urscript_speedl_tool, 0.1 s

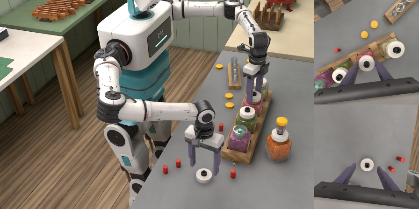R 93 1036 967, 1 100 0, -85 0 53, 82. L 335 973 1304, 0 100 0, 67 0 74, 59. Base. Camera 1096, -5 61 79, 100 8 0

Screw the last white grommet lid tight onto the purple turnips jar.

speedl(in_tool([0.000, 0.000, 0.000, 0.00, 0.00, 0.00]), a=5) # right
rq_move(91) # right
speedl(in_tool([0.000, 0.000, 0.000, 0.00, 0.00, 0.00]), a=5) # left
rq_move(160) # left
set_base([0.000, 0.000, 0.00])
